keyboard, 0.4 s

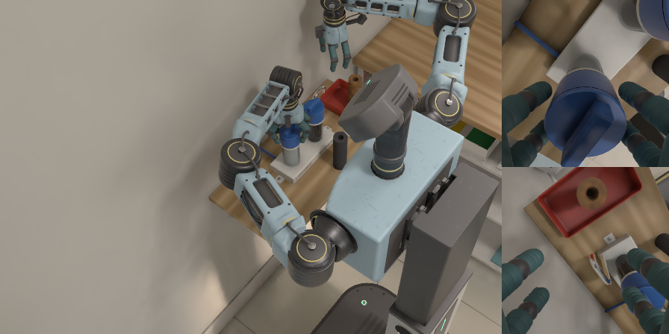R 107 1337 1308, 0 100 -1, 27 -1 -96, 65, tips 19 -41 131, 19 41 131, -19 41 131, -19 -40 131. L -30 1431 1108, 0 100 0, 100 0 -2, 52, tips 19 34 131, 19 -34 131, -19 -34 131, -19 34 131. Base. Camera 2407, -8 82 57, 100 10 0

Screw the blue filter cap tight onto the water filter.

L> a1 w1 q24
